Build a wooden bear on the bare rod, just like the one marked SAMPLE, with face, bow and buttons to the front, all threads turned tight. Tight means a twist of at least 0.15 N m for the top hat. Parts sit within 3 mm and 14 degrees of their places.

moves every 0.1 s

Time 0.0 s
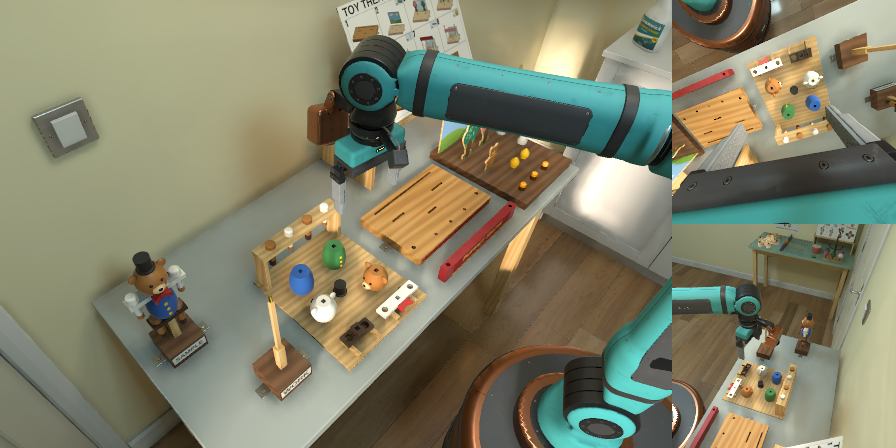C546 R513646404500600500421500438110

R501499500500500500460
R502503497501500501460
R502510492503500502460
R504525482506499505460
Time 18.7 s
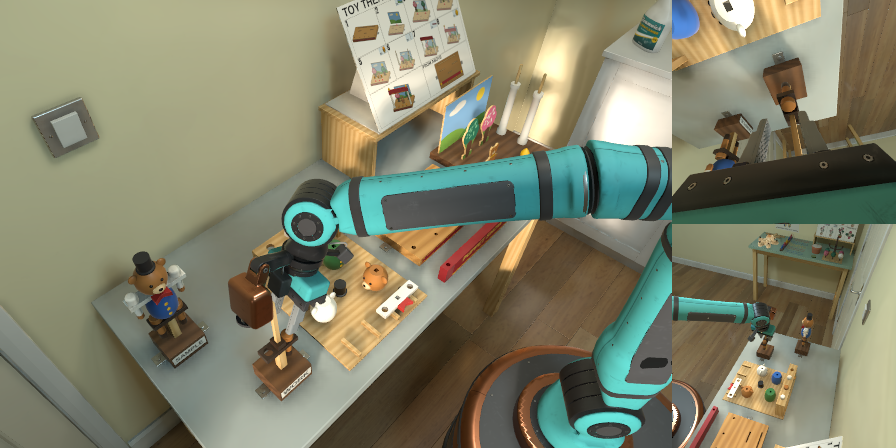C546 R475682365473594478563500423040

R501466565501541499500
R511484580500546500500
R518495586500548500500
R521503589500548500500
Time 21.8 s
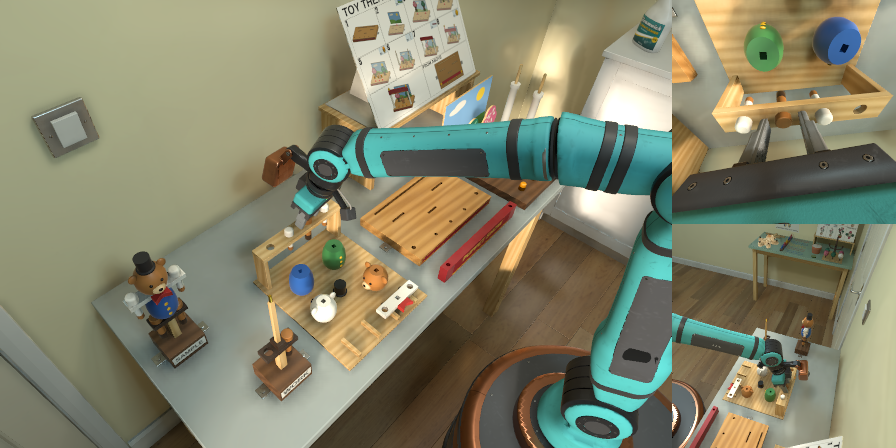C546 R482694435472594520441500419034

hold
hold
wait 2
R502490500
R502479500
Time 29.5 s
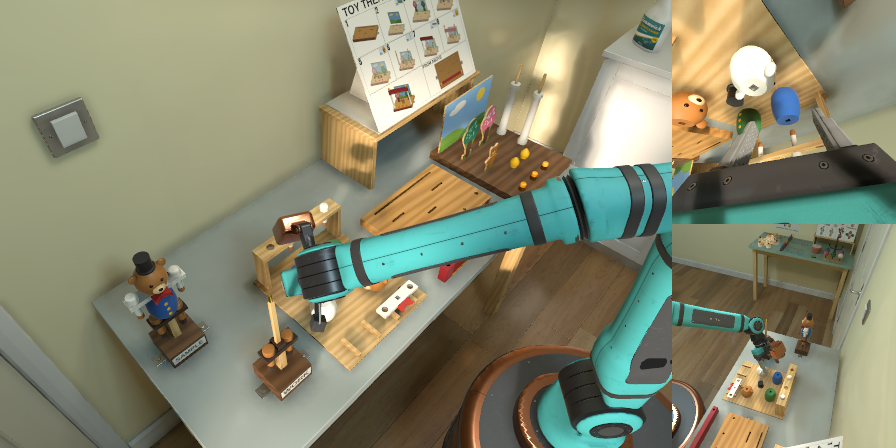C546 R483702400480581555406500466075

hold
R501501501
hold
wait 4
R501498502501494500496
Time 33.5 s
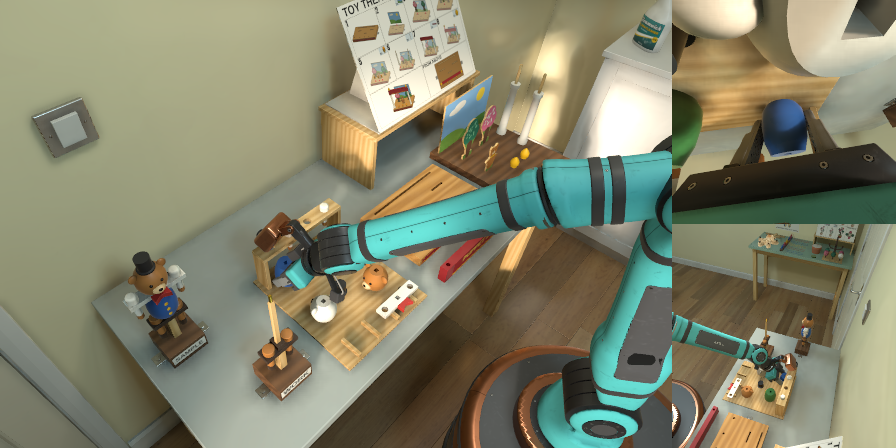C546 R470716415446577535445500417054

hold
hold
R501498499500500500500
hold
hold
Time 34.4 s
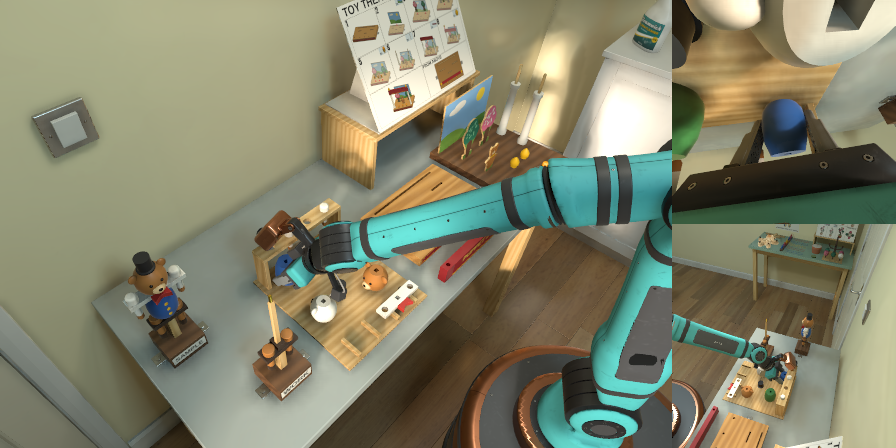C546 R471714414446577535446500416054

R521461463500482500500
R520459457500475500500
R514461460499473500500
R507463466499472500500
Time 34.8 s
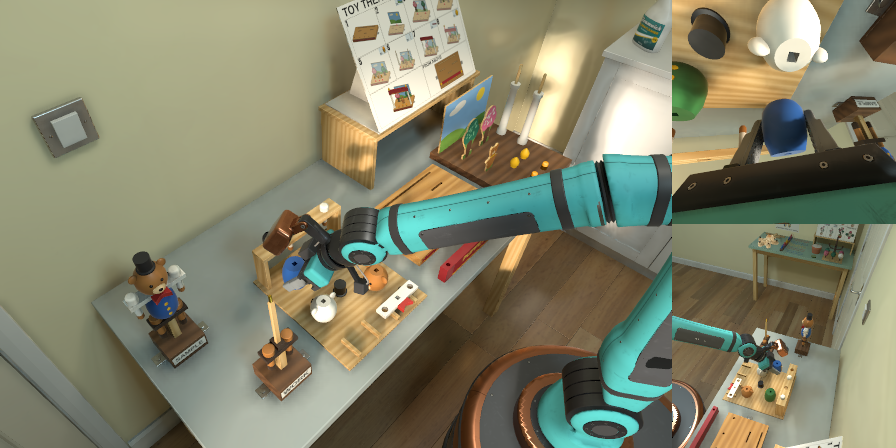C546 R477701401439577519470501405054

R503462468499471501500
R500455469499468501500
R497448469499465501500
R494441468499461501500
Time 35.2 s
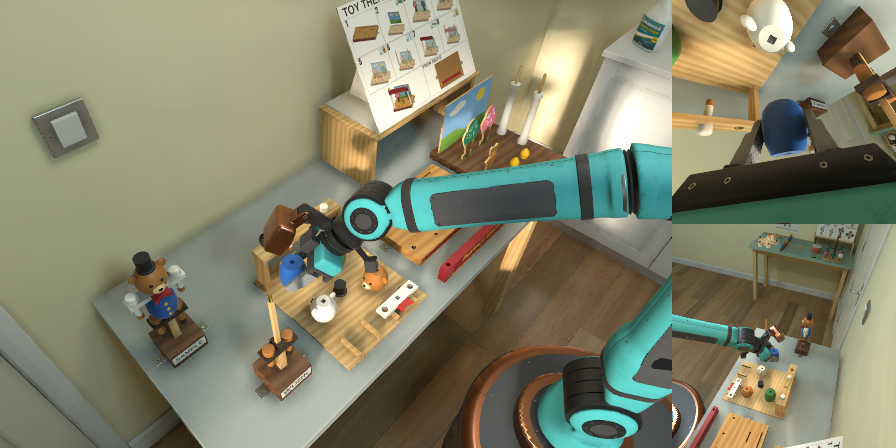C546 R477689392436577500500500400054

R493433465499456501500
R493426461499451501500
R495422457499447501500
R497426455499446501500
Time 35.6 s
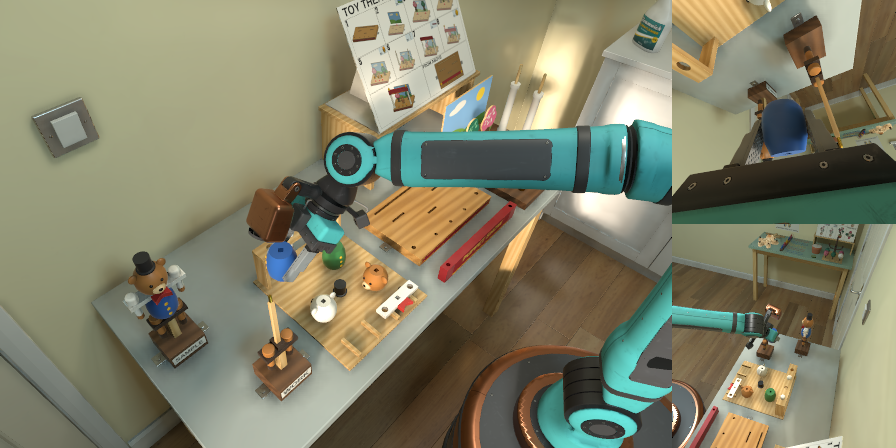C546 R474663378447577464557501418054

R498435454498447500500
R499450453498452500500
R499471454499459499500
R499489459499468499500
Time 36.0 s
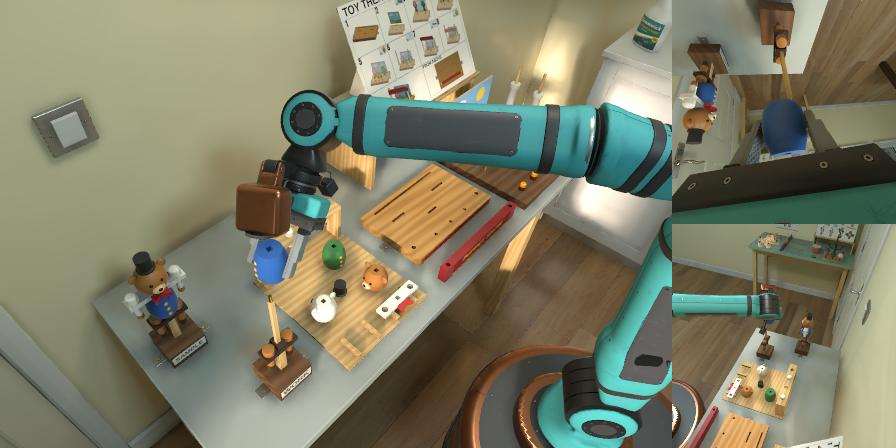C546 R473648363472576442590501457054

R500501469500478499500
R500504480500486499500
R501503490
hold
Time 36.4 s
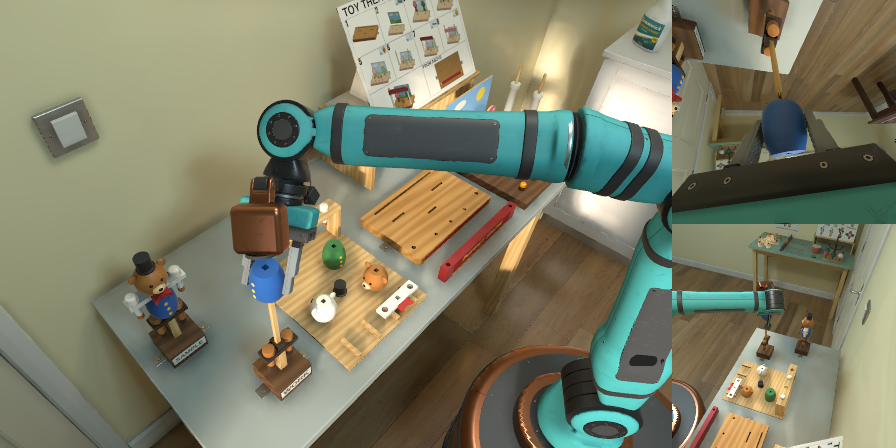C546 R473649356482577438596500473054

hold
hold
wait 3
R502496493500503501500
R502494484500508501500
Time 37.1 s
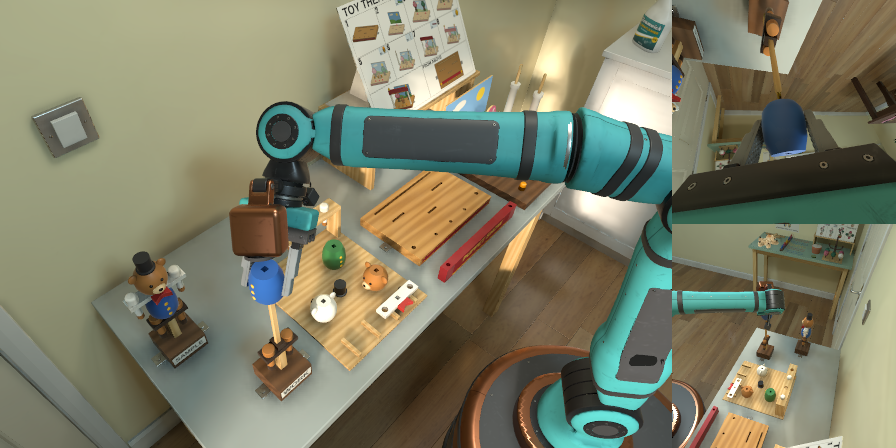C546 R473650356482577438596500472054

R503495469500518501500
R503500457499527500500
R503517451499535500500
R501536453499540501500
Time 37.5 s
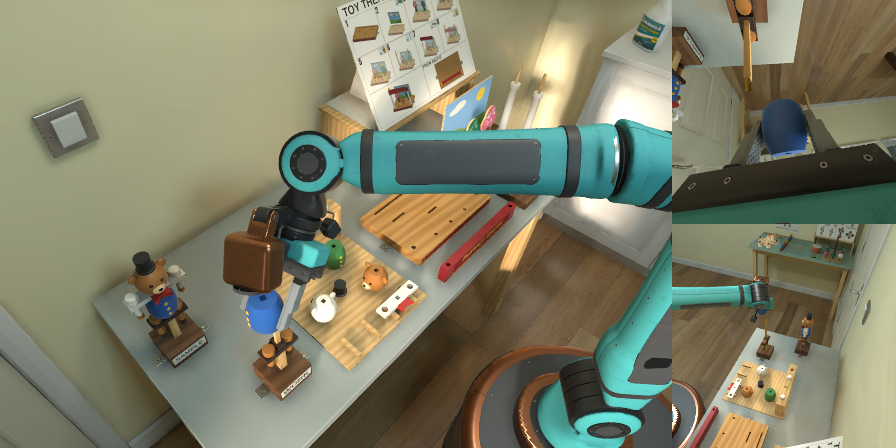C546 R473652342465577446583499444054

R498553461500541501500
R495562470500539501500
R489566478500535501500
R484569484500532501500
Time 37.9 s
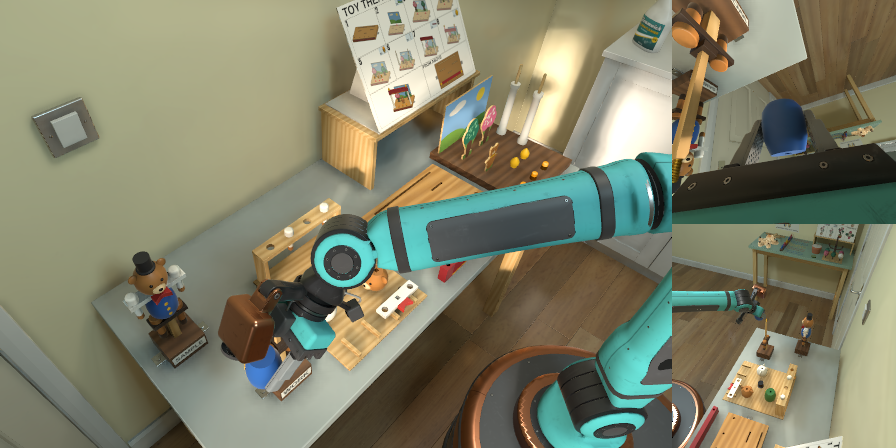C546 R470672332445577466552499414054

R479569489500529501500
R477570492500527501500
R477569494501525501500
R479568494501523501500
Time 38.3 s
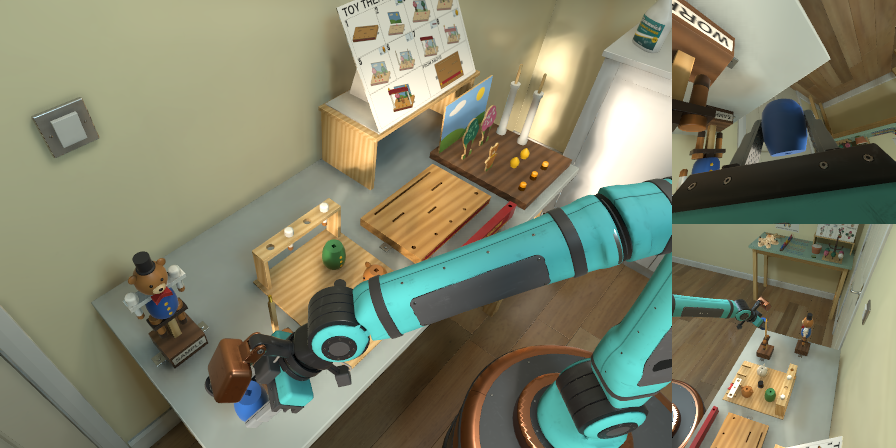C546 R463693330438576482526499404054

R484562494500518501500
R489553496500513501500
R494540497500508501500
R497528499
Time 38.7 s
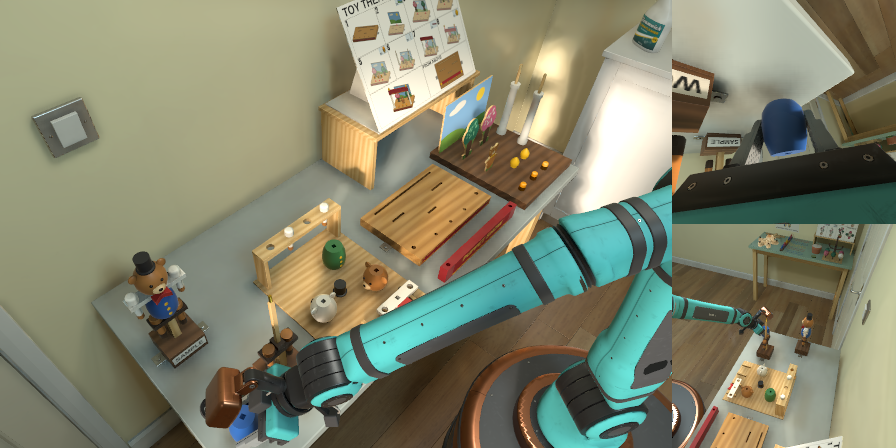C546 R458713328435576494508500400054

R500519499
R501511500
R501506500
R501503500
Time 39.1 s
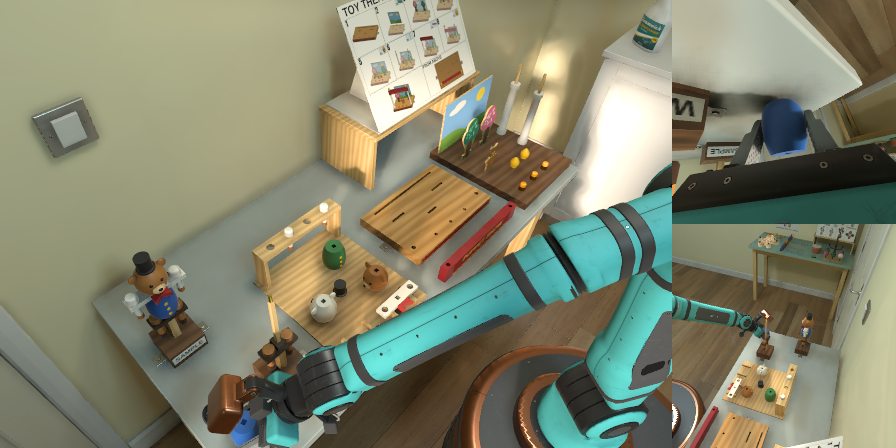C546 R458717328435576495508500400054

hold
hold
hold
R501499500500500500522
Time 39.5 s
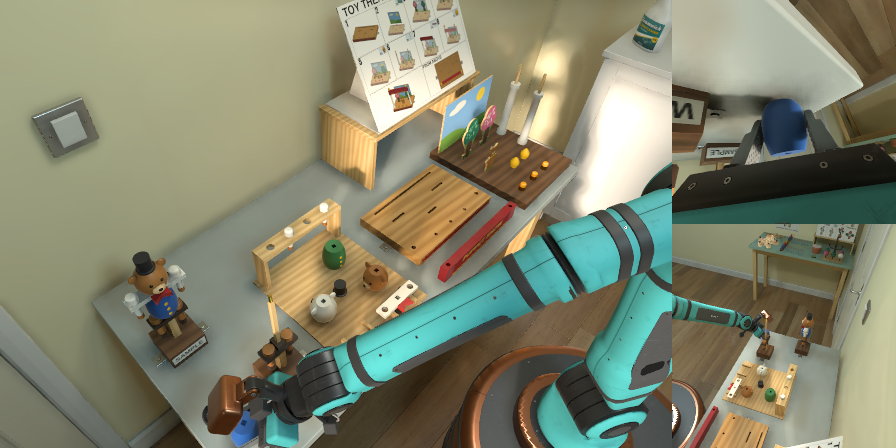C546 R458718328435576495508500400054

hold
hold
hold
R501499500500501500500
R502499500500506500500
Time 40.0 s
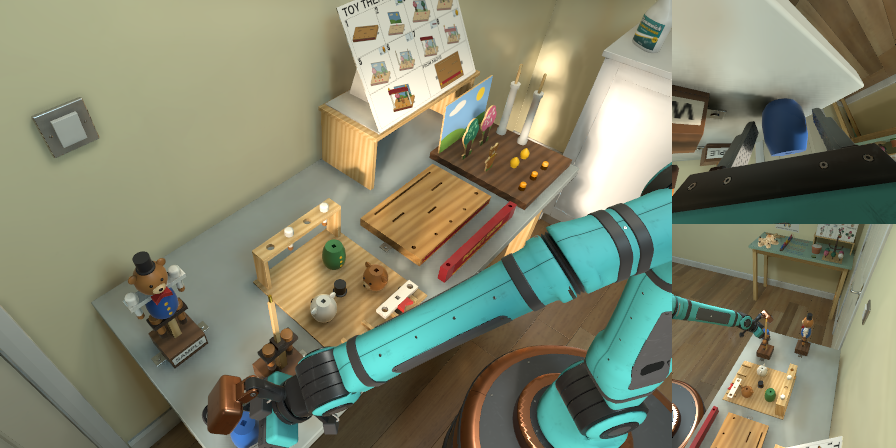C546 R458718328435576495507500400076

R502499500500512499500
R502498500500519499500
R501498501500524499500
R501498502500528499500
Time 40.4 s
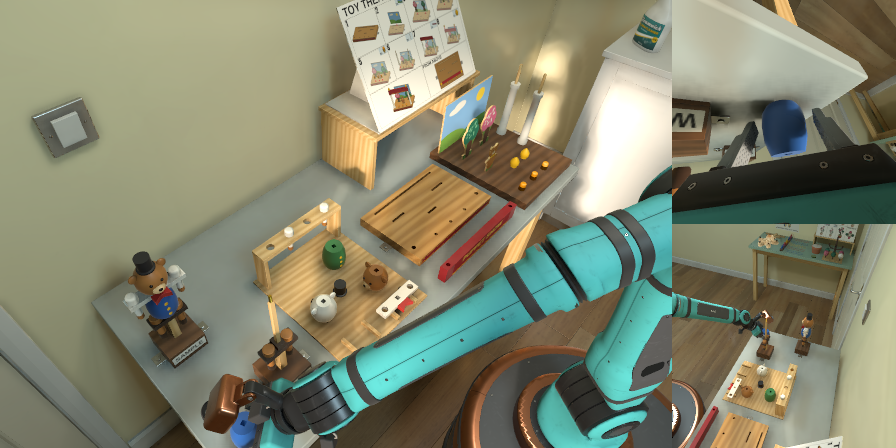C546 R459718328436577506490499401076

R501498502500535499500
R501498503500542498500
R502498502499548498500
R502498502499551498500
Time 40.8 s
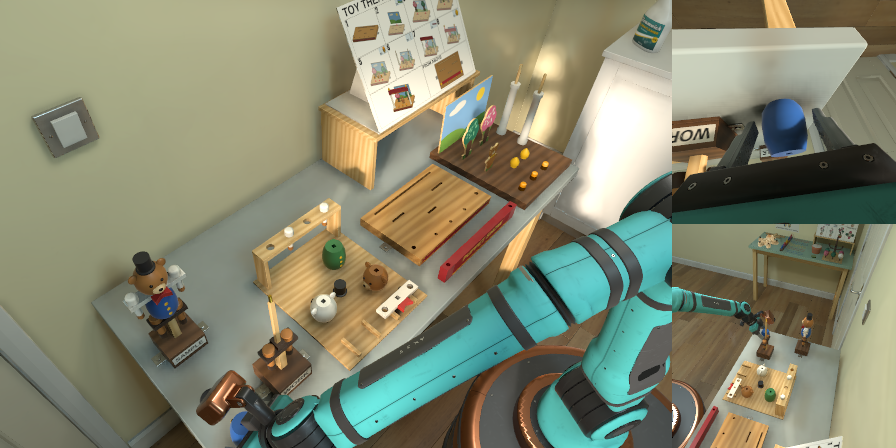C546 R458718329449579535443499418076

R503498501499551498500
R504498501499549498500
R504499500499544498500
R504499500499537498500
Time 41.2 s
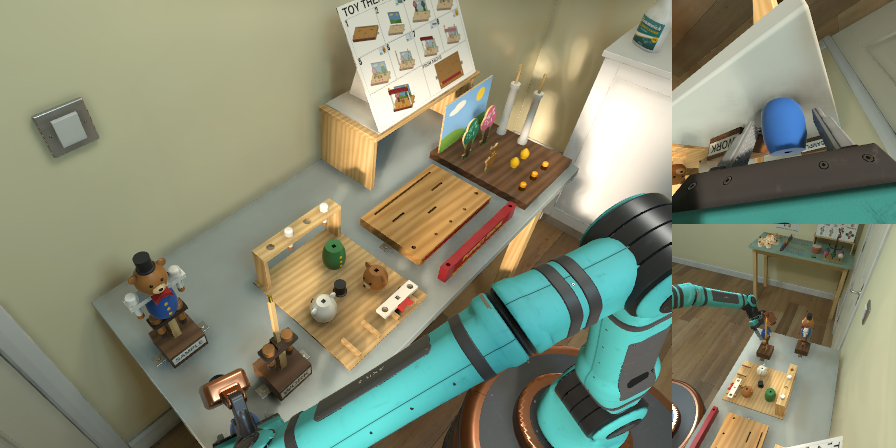C546 R459718330475580554409499459076

R503499500499528498500
R503499500499520499500
R502499500499513499500
hold
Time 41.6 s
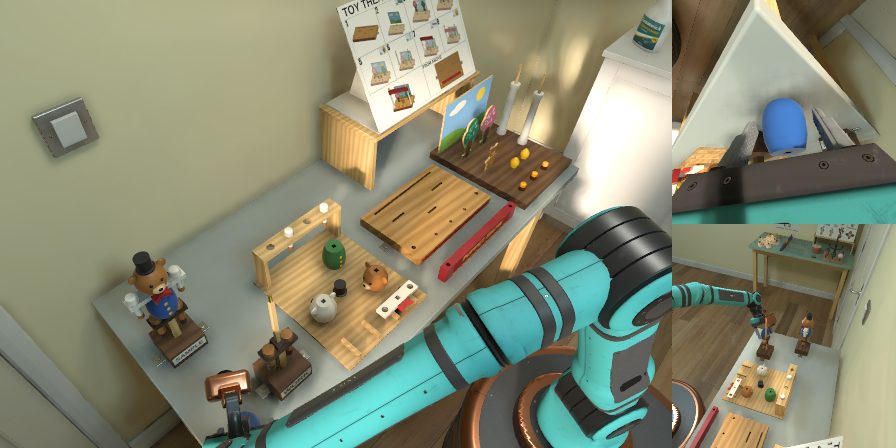C546 R460718330489581558402500481076

hold
hold
R502499500500500500460
R501499500500500500460
R501499500500500500460
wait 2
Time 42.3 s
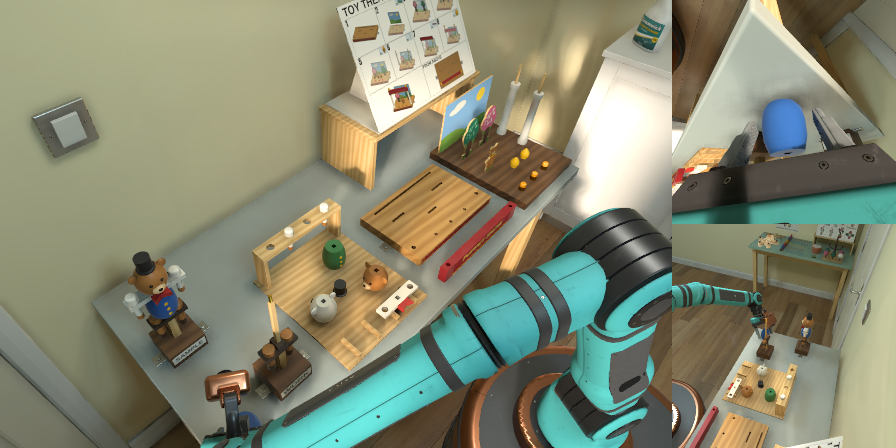C546 R460718330490581558402500483076

hold
R502498499500500501460
R501498499500500501490
R501498499500500500490
